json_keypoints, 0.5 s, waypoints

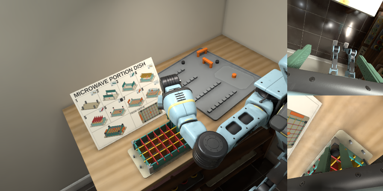R 318 -529 85, 0 0 -100, -72 69 0, 21. L 387 193 247, 0 0 -100, 0 -100 0, 110. Base. Camera 736 -4 905, -35 -62 -70, -80 59 -13
{"right": {"points": [317.5, -529.2, 205.1, 332.4, -543.5, 85.1, 303.0, -515.1, 85.0]}, "left": {"points": [386.8, 193.2, 367.5, 386.7, 127.9, 247.6, 386.7, 257.9, 247.4]}, "base": [0.0, 0.0, 0.000]}

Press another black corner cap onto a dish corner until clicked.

{"right": {"points": [317.1, -529.3, 190.6, 324.7, -536.4, 70.6, 310.3, -522.4, 70.6]}, "base": [0.1, 0.1, 0.000]}
